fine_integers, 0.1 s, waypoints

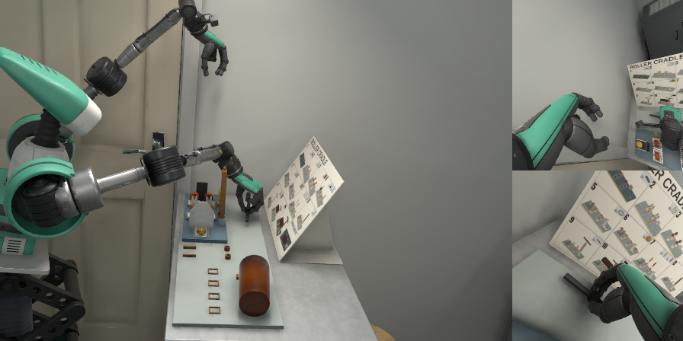R 700 -4 905, 0 0 -100, 94 -33 0, 13, tips 16 32 124, 24 62 125, 6 60 125, -10 42 57, -22 41 52. L 592 140 1330, 0 0 -100, -93 -37 0, 37, tips 15 -21 124, 24 -73 125, 6 -73 125, -10 -40 66, -22 -39 59. Base. Camera 31 -1465 1648, 40 85 -35, 92 -39 10
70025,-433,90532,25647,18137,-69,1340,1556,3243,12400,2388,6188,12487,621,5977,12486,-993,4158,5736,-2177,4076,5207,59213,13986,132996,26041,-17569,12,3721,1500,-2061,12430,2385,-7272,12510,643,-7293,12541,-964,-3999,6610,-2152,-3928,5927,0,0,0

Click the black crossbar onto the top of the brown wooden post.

69429,-758,96571,25691,18167,132,0,1752,5030,11806,2248,5370,12209,562,5143,12107,-996,4216,5621,-2167,4142,5105,59155,13956,133018,26091,-17514,-14,3749,1565,-2098,12430,2381,-7291,12505,647,-7298,12538,-967,-4001,6623,-2134,-3928,5929,17,15,-2
